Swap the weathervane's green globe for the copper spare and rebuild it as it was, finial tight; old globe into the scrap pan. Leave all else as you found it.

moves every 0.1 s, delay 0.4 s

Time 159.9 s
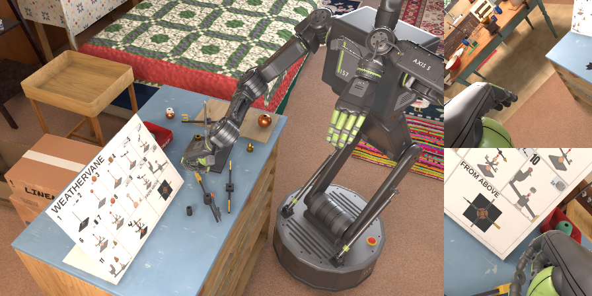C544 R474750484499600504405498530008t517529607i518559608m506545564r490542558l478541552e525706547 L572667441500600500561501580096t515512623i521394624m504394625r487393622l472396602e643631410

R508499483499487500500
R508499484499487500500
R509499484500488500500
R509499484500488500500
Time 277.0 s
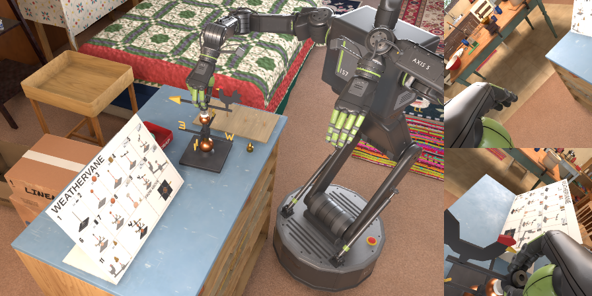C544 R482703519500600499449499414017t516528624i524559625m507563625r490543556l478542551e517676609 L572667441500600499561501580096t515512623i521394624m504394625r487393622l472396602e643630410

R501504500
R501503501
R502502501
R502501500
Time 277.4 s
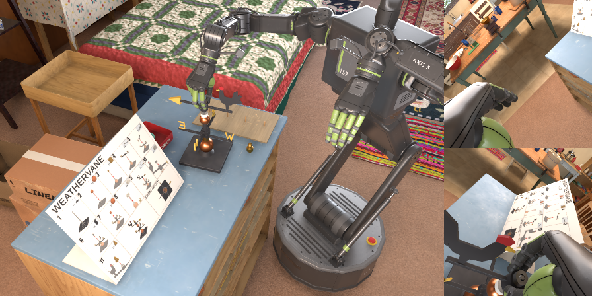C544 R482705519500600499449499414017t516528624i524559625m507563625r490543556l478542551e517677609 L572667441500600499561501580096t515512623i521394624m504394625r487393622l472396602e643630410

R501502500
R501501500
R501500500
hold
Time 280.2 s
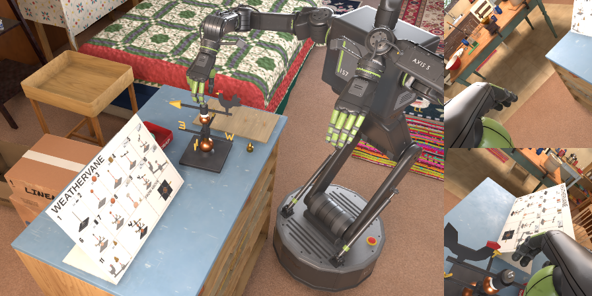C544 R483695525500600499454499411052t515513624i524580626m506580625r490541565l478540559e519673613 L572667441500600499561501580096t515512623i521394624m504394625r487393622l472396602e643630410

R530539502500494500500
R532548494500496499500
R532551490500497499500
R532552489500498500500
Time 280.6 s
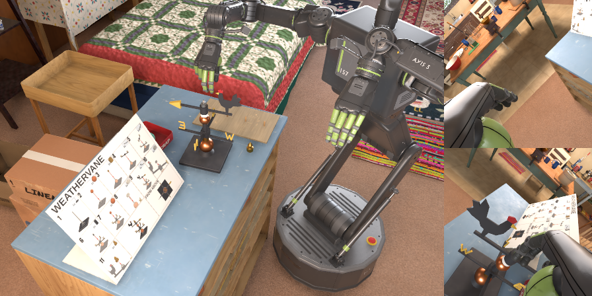C544 R492699535499600499469499405052t515513624i524580626m506580625r490540566l479539560e527670625 L572667442500600499561501580096t515512623i521394624m504394625r487393622l472396602e643630410

R532553489500498500500
R532552489500498500500
R532551489500498500500e497520491
R529546490500498500500
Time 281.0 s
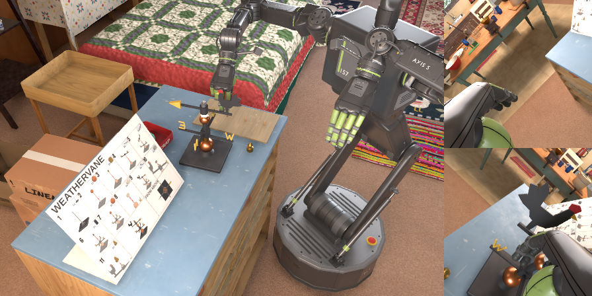C544 R505721532500600500473500404052t515513624i524580626m506580625r490540566l479539560e530672628 L572667441500600499561501580096t515512623i521394624m504394625r487393622l472396602e643630410

R525539492
R519529494500499500500
R512519496
R506509498
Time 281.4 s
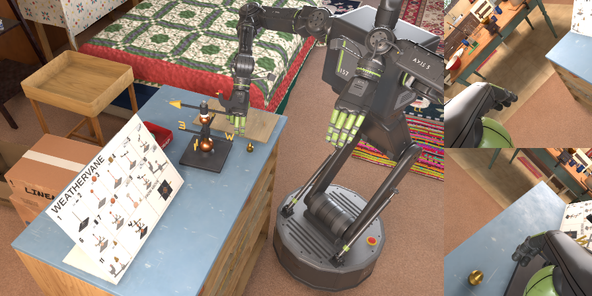C544 R517743527500600500476500403052t515513624i524580626m506580625r490540566l479539560e529681624 L572667441500600499561501580096t515512623i521394624m504394625r487393622l472396602e643630410

R502502500
hold
hold
R501499500
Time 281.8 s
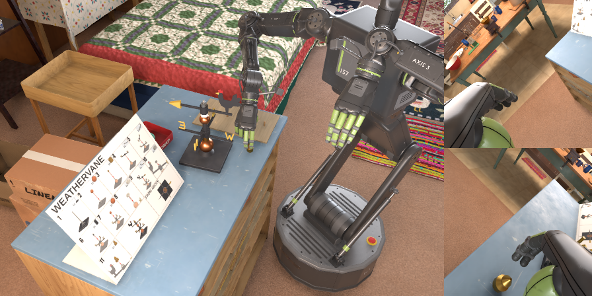C544 R523752525500600500477500403052t515513624i524580626m506580625r490540566l479539560e529686622 L572667441500600499561501580096t515512623i521394624m504394625r487393622l472396602e643630410

R501500500t500505500i500494500m500495500
R501505500
R501510501t500505500m500495500
R501514501t500504500i500494500m500495500
R502515501t500504500i500494500m500495500
R502514501t500504500i500494500m500495500
R502511500t500504500i500493500m500495500
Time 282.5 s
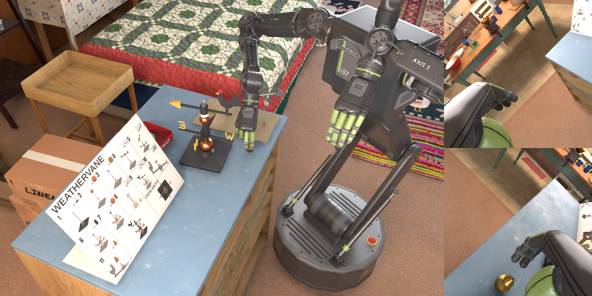C544 R523754525500600500477501403044t515517624i524575626m506576625r490540566l479539560e529688621 L572667441500600499561501580096t515512623i521394624m504394625r487393622l472396602e643630410

R501506500t500504500i500493500m500495500
Rt499504500i500493500m500495500
Rt500505500i500493500m500495500
Rt499506500i500493500m500495500
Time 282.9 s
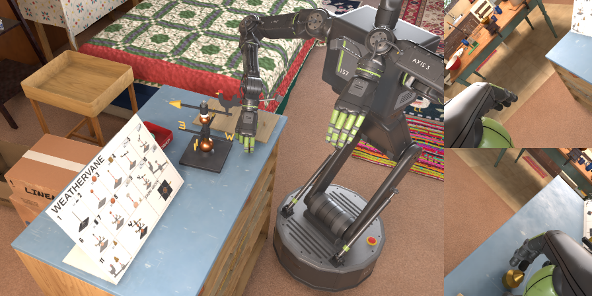C544 R523760525500600500477500403035t515520624i524569626m506571625r490540566l479539560e530690621 L572667441500600499561501580096t515512623i521394624m504394625r487393622l472396602e643630410

Rt500506500i499493500m500495500
Rt500507500i499493500m500495500
Rt500503499i499497499m500499499
Rt500509498i499496498m500498499r500500499l500500499
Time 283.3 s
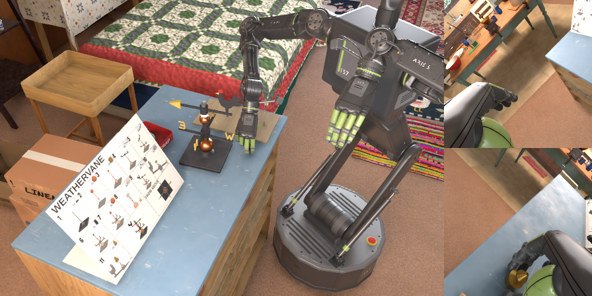C544 R523762525500600500478501403024t515523625i524561626m506564625r490540566l479539560e530691621 L572667441500600499561501580096t515512623i521394624m504394625r487393622l472396602e643630410

Rt501515496i499494497m500495497r500500497l500500497
Rt501518495i499492497m500494497l501500497
Rr500500497
Ri498492497m499493497r500500497l501501497
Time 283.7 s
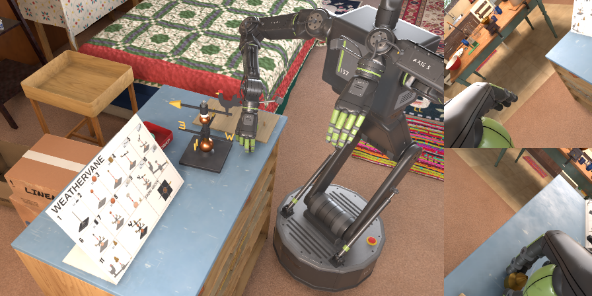C544 R523762525500600501478501403019t515525625i524556627m506561626r490540566l479539560e530691621 L572667441500600499561501580096t515512623i521394624m504394625r487393622l472396602e643630410

Rt500512497i498494498m499494498r500500498l500500498
Rt500504499i499498499m500498499r500500501l500500501
R500499500t500499500i500501500m501501500
R500498501t500496500i500503500m501503500
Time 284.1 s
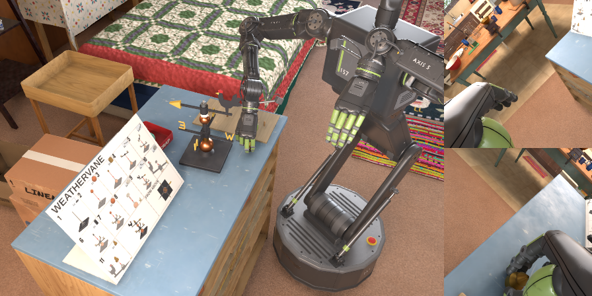C544 R523762525500600501478501403016t516527624i525555626m507561625r490540563l480539557e530691621 L572667441500600499561501580096t515512623i521394624m504394625r487393622l472396602e643630410

Rt500495500i500505500m500505500
R500497501t500492500i500516499m500508500r500500501l500500501
R500497501t500497500i500513500r500500502l500500502
R499498501t500501500i500509500m500504500
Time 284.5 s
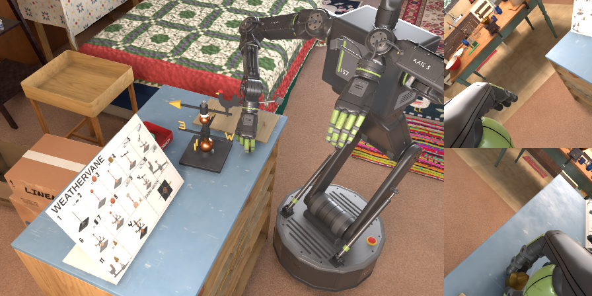C544 R523762525500600500478501403019t515526624i524557626m507562625r490540563l479539557e530691621 L572667441500600499561501580096t515512623i521394624m504394625r487393622l472396602e643630410

R499499501
Rr500500501
hold
hold
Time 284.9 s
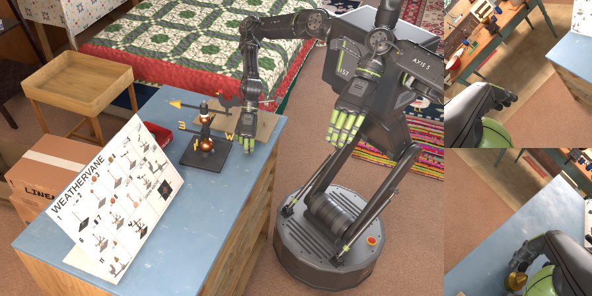C544 R523761525500600500478500403035t515520624i524570625m507570625r490540565l479539558e530690621 L572667441500600499561501580096t515512623i521394624m504394625r487393622l472396602e643630410

Rt499505500i499494500m499495500
R501499501
Ri500494500
Rt500504500i500494500m500495500
Rt500504500i500494500
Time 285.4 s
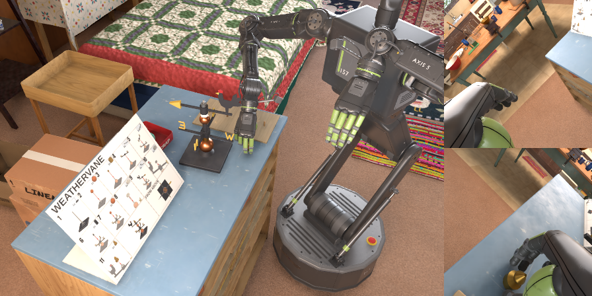C544 R522761525500600500477500403033t515523624i524571626m507571625r490540566l479539559e530690621 L572667441500600499561501580096t515512623i521394624m504394625r487393622l472396602e643630410

Rt500504500i500494500m500496500
R500499500t500503499i500498499m500499499
Rt501508497i499496498m500497498r500501499l500500499
Rt502514496i499494498m500495498r500500497l500500497
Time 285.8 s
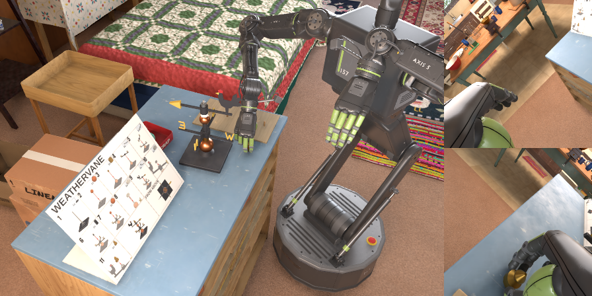C544 R522761526500600500477500403020t515528625i524562626m506564625r490540566l479539559e530690621 L572667441500600499561501580096t515512623i521394624m504394625r487393622l472396602e643630410

Rt502515496i499493498m500494498l501500497
Rr500500497
Rt501513497i498492498m500493498r500500497l501501497
Ri498492497
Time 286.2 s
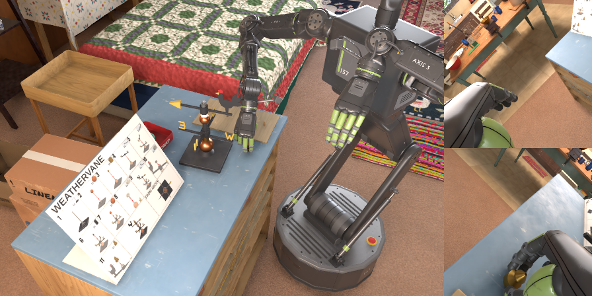C544 R522761526500600500477500403018t515529624i524562625m506563625r491540565l479539558e530690621 L572667441500600499561501580096t515512623i521394624m504394625r487393622l472396602e643630410

Rr499500497
R501499500t501513496r499500497l500500498
hold
hold
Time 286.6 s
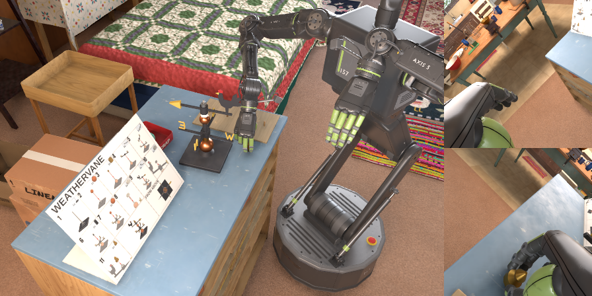C544 R522761526500600500477500403017t515530624i524561626m506563625r491540561l479540555e530690621 L572667441500600499561501580096t515512623i521394624m504394625r487393622l472396602e643630410

Rr500501498l500501499
hold
hold
Ri499493498r500501499l500501499
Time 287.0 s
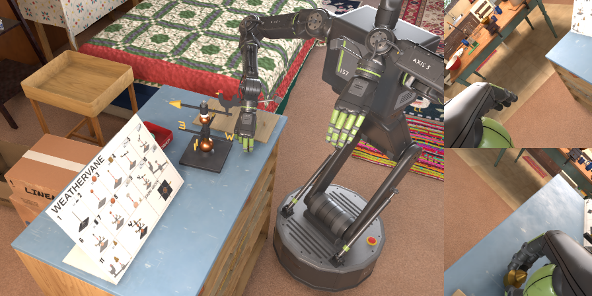C544 R522761526500600500477500403017t515529624i524561625m506563625r490540558l479540552e530690621 L572667441500600499561501580096t515512623i521394624m504394625r487393622l472396602e643630410

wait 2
R501491500m500494497r500502499
R500481500
R497468501
R492459503
R482453505
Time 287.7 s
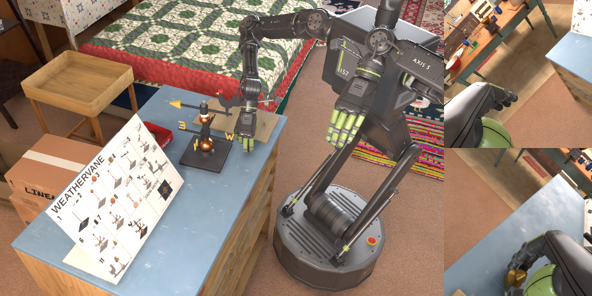C544 R522761526500600500477501403017t515530624i524561625m506563625r490541556l478542551e530690621 L572667441500600499561501580096t515512623i521394624m504394625r487393622l472396602e643630410

R474450506499500500500
R469449507
R467448508
R467448508
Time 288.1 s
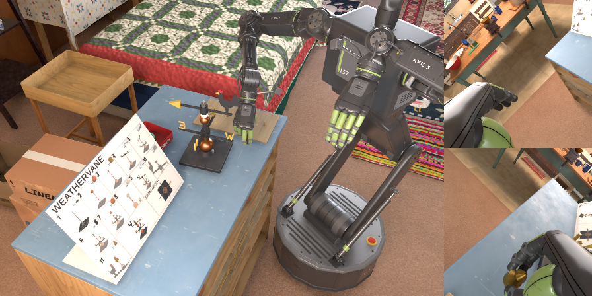C544 R519747526500600500477500403017t515530624i524561625m506563625r490543556l478542551e529682624 L572667441500600499561501580096t515512623i521394624m504394625r487393622l472396602e643630410

R468448508
R468449506
R467449503
R466455496499500500500
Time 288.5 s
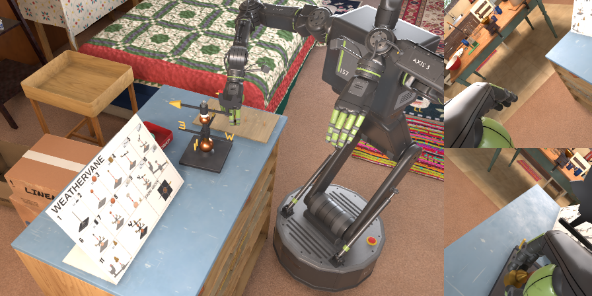C544 R508728529500600499477499403017t515530624i524560625m506563625r490543556l478542551e529675626 L572667441500600499561501580096t515512623i521394624m504394625r487393622l472396602e643630410

R465462487e479503470
R469475477e477502464
R474486472
R482494475
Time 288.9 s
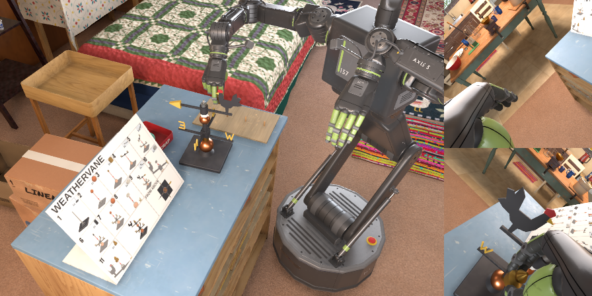C544 R493706532501600499477499403017t515530624i524560625m506563625r490543556l478542551e526672624 L572667441500600499561501580096t515512623i521394624m504394625r487393622l472396602e643630410

R490498482
R497500491
hold
R501498500
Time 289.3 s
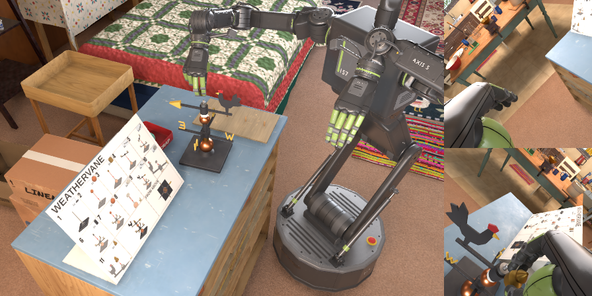C544 R478695523501600498477498403017t515530624i524560625m506563625r490543556l478542551e515673607 L572667441500600499560501580096t515512623i521394624m504394625r487393622l472396602e643630410

hold
R502499500
R507499501499500501500
R512498502499500502500
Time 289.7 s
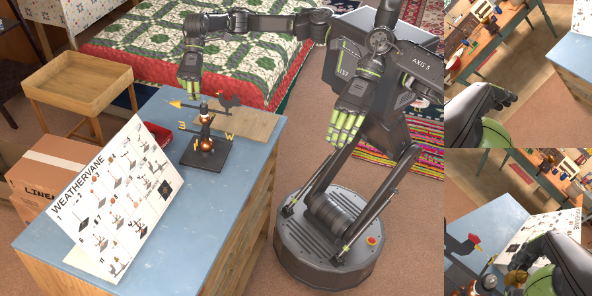C544 R476695519501600498477498403017t515530624i524560625m506563625r490543556l478542551e514674604 L572667441500600499561501580096t515512623i521394624m504394625r487393622l472396602e643630410

R516497503499500502500
R517498503498500501500
R512500502499500501500
R506501500
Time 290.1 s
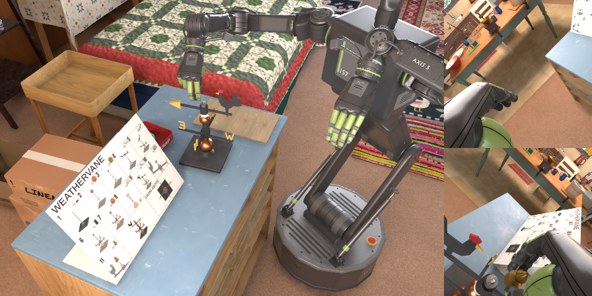C544 R477695519500600497477497403017t515530624i524560625m506563625r490543556l478542551e515674606 L572667441500600499561501580096t515512623i521394624m504394625r487393622l472396602e643630410

R502503499
R499504499
R498503498
R499503498
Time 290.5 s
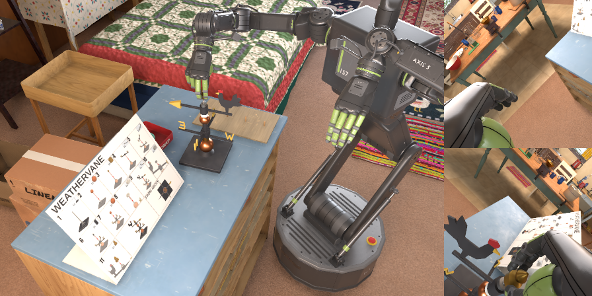C544 R483695520498600496477496403017t515530624i524560625m506563625r490543556l478542551e517674609 L572667441500600499561501580096t515512623i521394624m504394625r487393622l472396602e643630410

R500503499
R501503500
hold
hold
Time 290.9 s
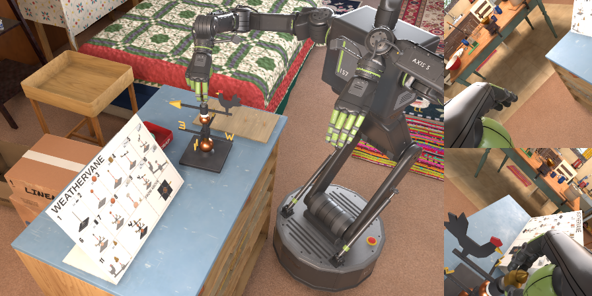C544 R482697519498600496477496403017t515530624i524560625m506563625r490543556l478542551e517675609 L572667441500600499561501580096t515512623i521394624m504394625r487393622l472396602e643630410

hold
hold
R502500500
R502501500
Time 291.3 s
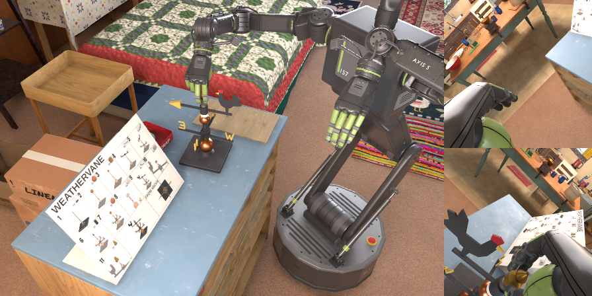C544 R482699519498600496477496403017t515530624i524560625m506563625r490543556l478542551e517675609 L572667441500600499561501580096t515512623i521394624m504394625r487393622l472396602e643630410

R501501500
R501500501
R501500500499500501500
R501498500500500500500
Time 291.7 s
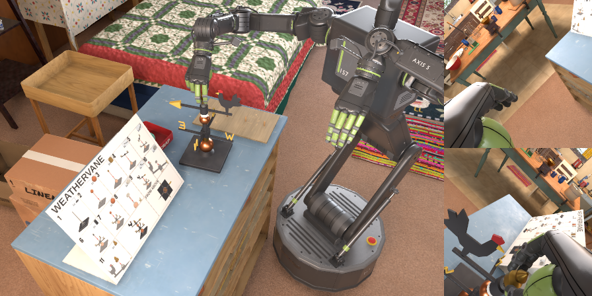C544 R482699519498600496477496403017t515530624i524560625m506563625r490543556l478542551e517675609 L572667441500600499561501580096t515512623i521394624m504394625r487393622l472396602e643630410

R501498500
R501499500500500500500
hold
hold
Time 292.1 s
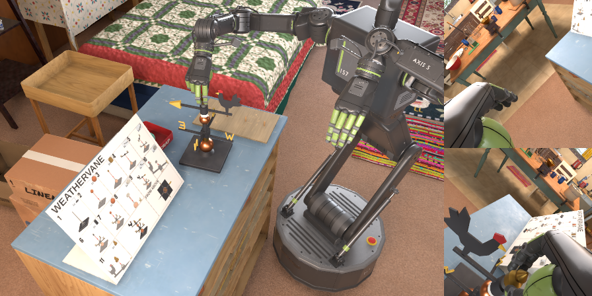C544 R482700519497600496477495403017t515530624i524560625m506563625r490543556l478542551e517675609 L572667441500600499561501580096t515512623i521394624m504394625r487393622l472396602e643630410

hold
R501499500499504500500
R501499500499509500500
R501499500500519500500
R501500499500528500500
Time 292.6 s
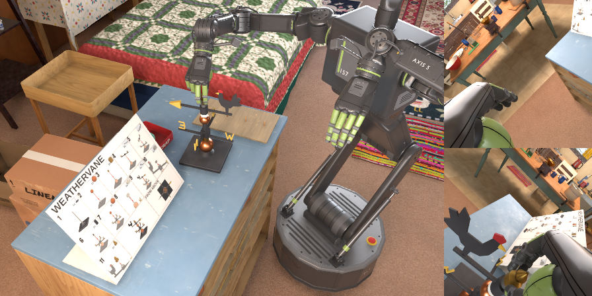C544 R482700519498600496477496403017t515530624i524560625m506563625r490543556l478542551e517675609 L572667441500600499561501580096t515512623i521394624m504394625r487393622l472396602e643630410

R501500499500532499500
R501499500500531499500
R501500500500527500500t503513496i498495498m499492497
R501500500500521500500
